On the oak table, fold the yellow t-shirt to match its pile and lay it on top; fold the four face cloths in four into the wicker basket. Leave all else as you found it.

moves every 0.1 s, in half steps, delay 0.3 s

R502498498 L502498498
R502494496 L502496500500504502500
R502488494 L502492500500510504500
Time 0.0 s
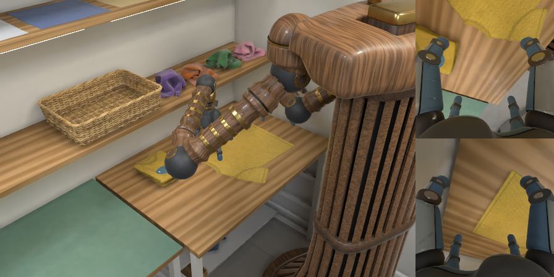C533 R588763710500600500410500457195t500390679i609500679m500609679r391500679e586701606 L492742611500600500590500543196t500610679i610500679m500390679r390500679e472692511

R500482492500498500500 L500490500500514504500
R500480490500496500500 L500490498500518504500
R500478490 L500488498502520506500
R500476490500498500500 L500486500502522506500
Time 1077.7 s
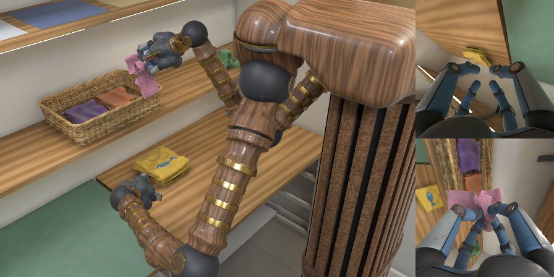C533 R442637591439553559522440577012t500487675i522498677m509519678r488504675e545685542 L432744536505561579479578441038t500529679i529500679m500472679r471500679e487677397

R504498500
hold
hold
hold
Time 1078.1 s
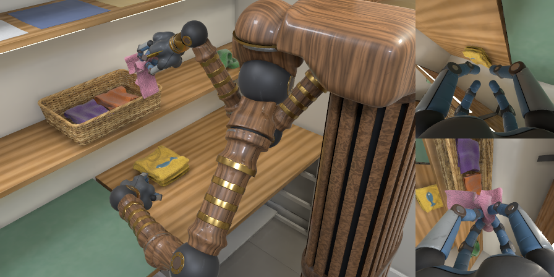C533 R442637591439553559522440577012t500487675i522498677m509519678r488504675e545685542 L432744535505561579479578441038t500529679i529500679m500472679r471500679e487677397

hold
hold
hold
hold
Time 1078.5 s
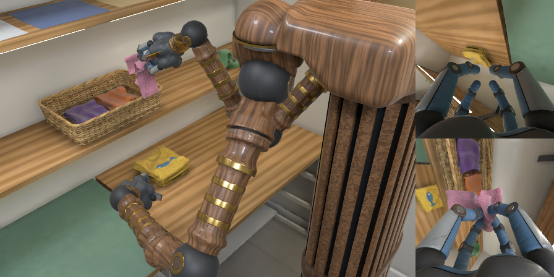C533 R442637591439553559522440577012t500487675i522498677m509519678r488504675e545685542 L432744536505561579479578441038t500529679i529500679m500472679r471500679e487677397

R496498508
R486496514
R480496518
R478496520
R476496522502500502500
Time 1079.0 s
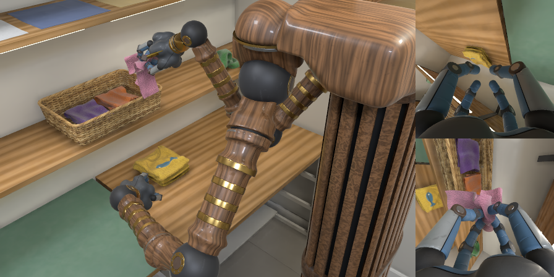C533 R442637592439553559522440577012t500487675i522498677m509519678r488504675e544684542 L432744536505561579479578441038t500529679i529500679m500472679r471500679e487677397

R476496524
R474498526
R470498528
R468500530502500504500
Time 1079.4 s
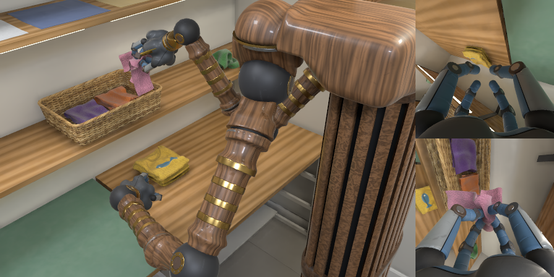C533 R436636596439553559522440577012t500487675i522498677m509519678r488504675e541682544 L432744536505561579479578441038t500529679i529500679m500472679r471500679e487677397

R468502532
R468508532
R468508534
R468510536502500504500
